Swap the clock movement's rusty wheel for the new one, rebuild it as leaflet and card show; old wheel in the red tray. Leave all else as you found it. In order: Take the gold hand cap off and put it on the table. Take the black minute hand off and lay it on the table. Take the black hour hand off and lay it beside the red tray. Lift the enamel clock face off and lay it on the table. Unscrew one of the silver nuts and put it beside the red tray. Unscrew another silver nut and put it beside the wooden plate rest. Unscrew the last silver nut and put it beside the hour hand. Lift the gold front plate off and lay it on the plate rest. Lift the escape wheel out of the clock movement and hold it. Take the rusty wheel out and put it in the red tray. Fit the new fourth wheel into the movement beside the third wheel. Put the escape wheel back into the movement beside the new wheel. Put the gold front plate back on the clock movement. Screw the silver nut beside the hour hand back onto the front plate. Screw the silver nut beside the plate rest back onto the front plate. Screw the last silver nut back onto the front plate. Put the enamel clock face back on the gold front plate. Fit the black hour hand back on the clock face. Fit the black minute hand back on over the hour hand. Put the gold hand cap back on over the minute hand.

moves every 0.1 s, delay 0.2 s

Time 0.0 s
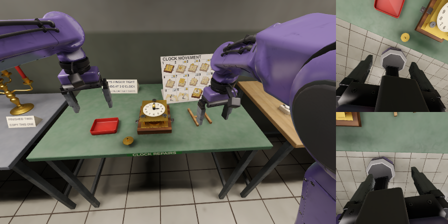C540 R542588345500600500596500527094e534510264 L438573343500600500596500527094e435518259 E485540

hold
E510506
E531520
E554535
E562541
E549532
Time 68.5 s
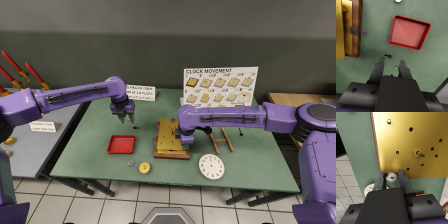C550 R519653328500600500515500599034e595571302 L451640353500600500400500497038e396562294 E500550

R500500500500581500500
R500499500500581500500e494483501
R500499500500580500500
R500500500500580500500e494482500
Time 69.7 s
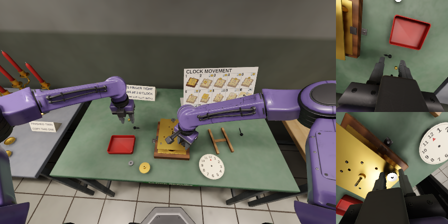C550 R520653328500600500573500432034e588557303 L451640353500600500400500497038e396562294 E500550

R500500500500500500466
hold
hold
hold
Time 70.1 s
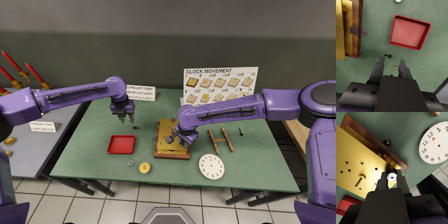C550 R520653328500600500573500432024e588557303 L451640353500600500400500497038e396562294 E500550

R500500500500496500500
R500500500500475500500e505508500
R500500500500451500500
R500500500500432500500e510519500
R500500500500424500500
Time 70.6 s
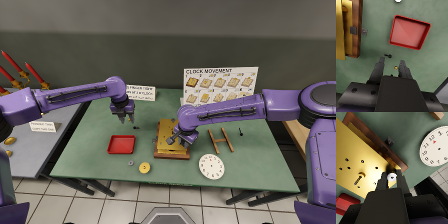C550 R520653328500600500586500449024e589558303 L451640353500600500400500497038e396562294 E500550

R500500500500421500500e511520499
R500500500500420500500e509520499
R500500500500420500500
R500500500499420500500e507520499
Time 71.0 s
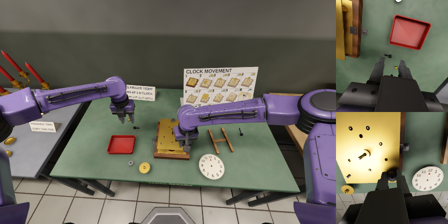C550 R520653328500600500595500532024e592565302 L451640353500600500400500497038e396562294 E500550

R500500500499420500500
R500500500500420500500e507519498
R500500500500420500500
R500500500500419500500e506518498
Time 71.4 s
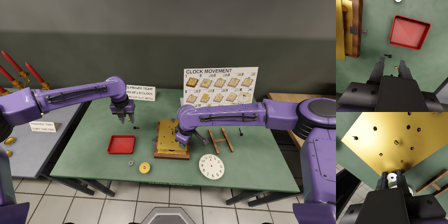C550 R520653328500600500534500594024e594570302 L451640353500600500400500497038e396562294 E500550

R500500500500419500500
R500500500500419500500e505519497
R500500500500420500500
R500500500500420500500e504516497
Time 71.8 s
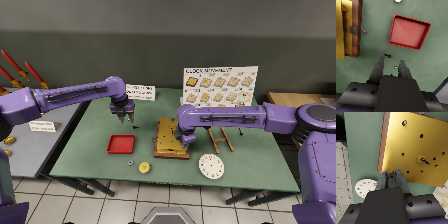C550 R520653328500600500447500585024e596575301 L451640353500600500400500497038e396562294 E500550

R500500500500420500500
R500500500500420500500e503515497
R500500500500420500500
R500500500500419500500e502515497
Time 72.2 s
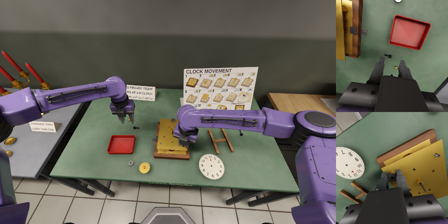C550 R520653328500600500401500513024e597580301 L451640353500600500400500497038e396562294 E500550

R500500500500419500500e501515497
R500500500500423500500
R500500500500445500500e500511498
R500500500500469500500
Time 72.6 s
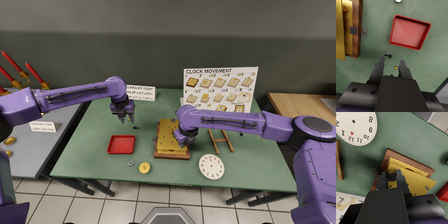C550 R520653328500600500428500431024e598585300 L451640353500600500400500497038e396562294 E500550

hold
hold
hold
hold
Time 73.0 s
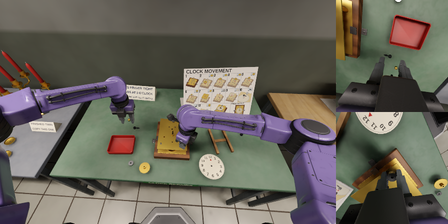C550 R520653328500600500449500414024e598586299 L451640353500600500400500497038e396562294 E500550

R500500500500500500510
R500500500500500500509
hold
hold
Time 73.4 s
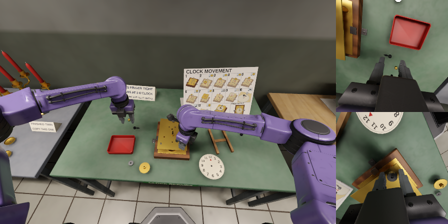C550 R520653328500600500449500414033e598586299 L451640353500600500400500497038e396562294 E500550

R500499500500513500500
R500499500500537500500e498494502
R500500500500559500500
R500500500500573500500e498487503
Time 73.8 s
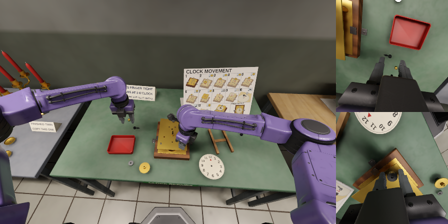C550 R520653328500600500438500421033e598585299 L451640353500600500400500497038e396562294 E500550

R500500500500578500500e498486503
R500499500500580500500e497487503
R500500500500580500500
R500500500499580500500e497485503
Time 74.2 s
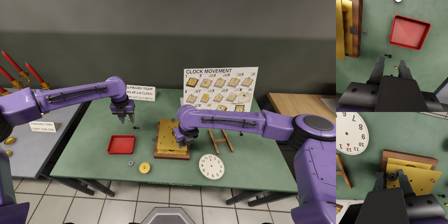C550 R520653328500600500400500492033e597581300 L451640353500600500400500497038e396562294 E500550

R500500500499580500500e496487503
R500499500500580500500
R500499500500580499500e496485503
R500500499500580500500
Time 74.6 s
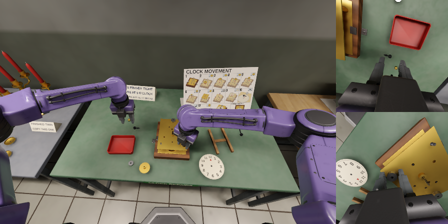C550 R520653328500600500432500573033e596577301 L451640353500600500400500497038e396562294 E500550

R500500499500581500500e496486502
R500500500500580500500
R500499500500580500500e494484502
R500500500499580500500e493483502
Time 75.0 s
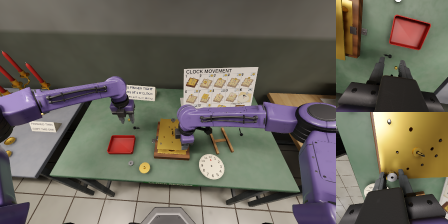C550 R520653328500600500514500599033e595572302 L451640353500600500400500497038e396562294 E500550

R500500500500580500500e495484501
R500500500500581500500
R500499500500580500500e493483501
R500500500500580500500
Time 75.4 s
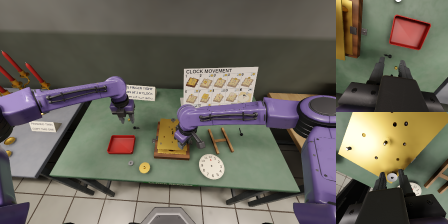C550 R520653328500600500586500551033e593566302 L451640353500600500400500497038e396562294 E500550

R500500500500580500500e493482500
R500500500500580500500
R500499500500567500500e492485500
R500499500500543500500
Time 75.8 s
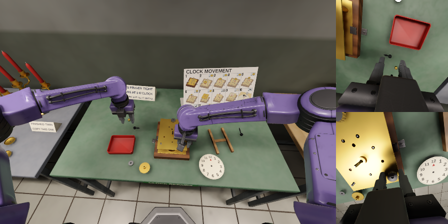C550 R520653328500600500594500465033e590560303 L451640353500600500400500497038e396562294 E500550

R500499500500521500500
R501500500
hold
hold
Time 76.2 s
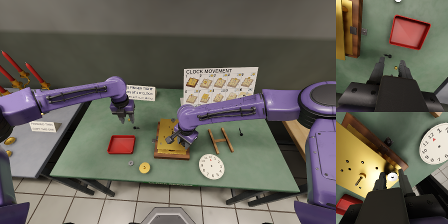C550 R520653328500600500574500432033e588557303 L451640353500600500400500497038e396562294 E500550

R500500500500500500467
hold
hold
hold
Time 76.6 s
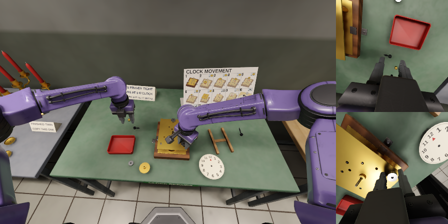C550 R520653328500600500573500432024e588557303 L451640353500600500400500497038e396562294 E500550

R500500500500496500500
R500500500500475500500
R500500500500451500500e508514500
R500500500500432500500
R500500500500424501500e512522499
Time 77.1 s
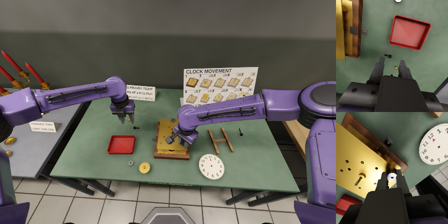C550 R520653328500600500582500443023e589558303 L451640353500600500400500497038e396562294 E500550

R500500500500421500500
R500500500500420500500e509520499
R500500500500420500500
R500500500500420500500e509520498
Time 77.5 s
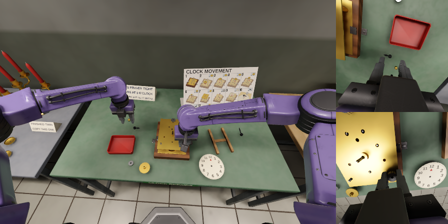C550 R520653328500600500598500522023e592564303 L451640353500600500400500497038e396562294 E500550

R500500500500420500500
R500500500500420500500e507520498
R500500500500420500500
R500500500500419500500e504517498
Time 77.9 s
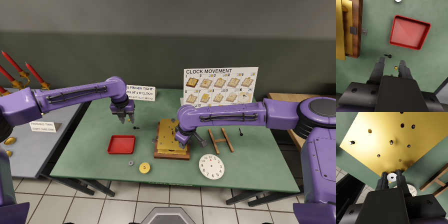C550 R520653328500600500544500590023e595570302 L451640353500600500400500497038e396562294 E500550

R500500500500419500500e503518498
R500500500500420500500
R500500500500420500500e502517498
R500500500500420500500
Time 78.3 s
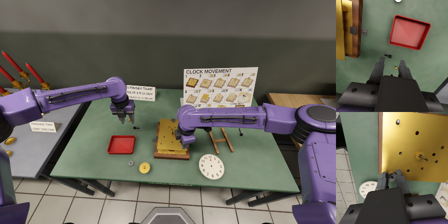C550 R520653328500600500457500590023e596576301 L451640353500600500400500497038e396562294 E500550

R500500500500420500500e504515497
R500500500500419500500e503516497
R500499500500419500500
R500498500500420500500e502514497
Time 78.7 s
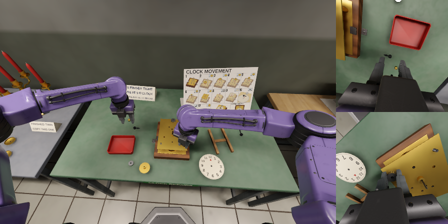C550 R520653328500600500403500524023e597581301 L451640353500600500400500497038e396562294 E500550

R500497500500420500500
R500497500500424500500e501514497
R500499500500445500500
R500500500500469500500
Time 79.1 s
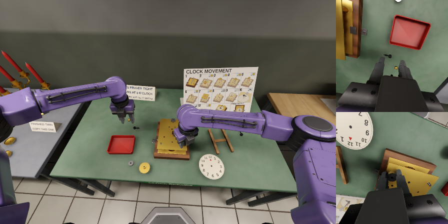C550 R520653328500600500421500439023e598585300 L451640353500600500400500497038e396562294 E500550

hold
R500500500500496500500
hold
hold
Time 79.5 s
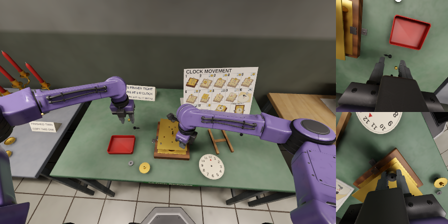C550 R520652328500600500449500414023e598586299 L451640353500600500400500497038e396562294 E500550

hold
R500492500500501500500 L508500501500503500500
R501484499500504500500 L517501503500506500500
R507479498500511500500 L534503506500513500500
R517481497500520500500 L548504509500519500500
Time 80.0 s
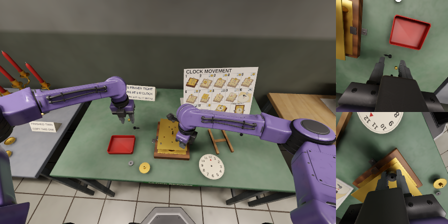C550 R520651328500600500449500414023e598585299 L452640353500600500400500498038e398562295 E500550

R534491493500532500500e529489483 L560505511500525500500e543508525
R550503490500542500500e540494472 L567505512501528500500e548514525
R561513487499549500500e547499462 L569506512501529500500
R567518485499553500500 L570505512501530499500
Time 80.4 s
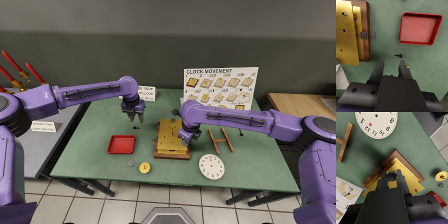C550 R526646327500600500430500429023e606581295 L467642356500600499402500519038e410564302 E500550

R569521484499555500500 L570505512501530499500
R569522484500556499500 L569505512501530499500
R570522484500556499500 L563506511501528500500
R570522485500556499500 L555508509501524500500
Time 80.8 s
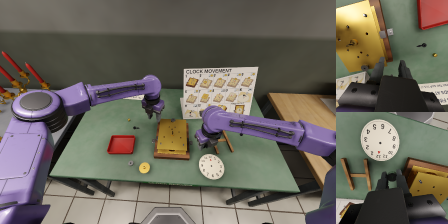C550 R547652322500600500402500480023e621580280 L489643360500600499414500550038e429569308 E500550

R570522485500556500500 L539516507501520500500
R569522485500555500500 L525524504501515499500
R566521485500553500500 L512525503e516521499
R560521486499550499500 L504521502
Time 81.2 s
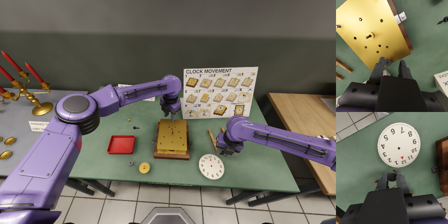C550 R570659318499600500409499542023e630579262 L506647363499600500430500571038e445575309 E500550

R546524489499542499500 L500513501500502500500
R531528493500533499500
R517526496500520500500
R507521498500511500500
